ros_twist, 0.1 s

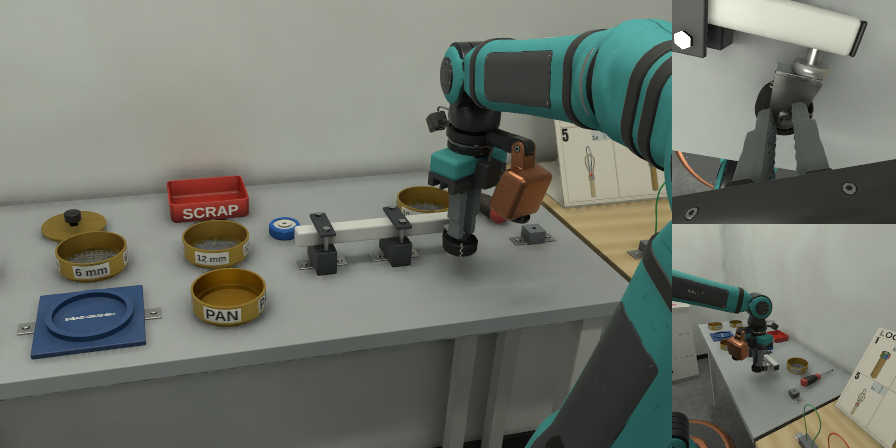R 399 55 78, 0 0 -100, 64 -77 0, 15. Camera -563 258 576, 89 -2 -46, -1 -100 2

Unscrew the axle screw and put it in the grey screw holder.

twist: {linear: {x: -0.003, y: -0.001, z: 0.002}, angular: {x: -0.04, y: 0.01, z: -0.22}}
gripper: {position: 0.015}
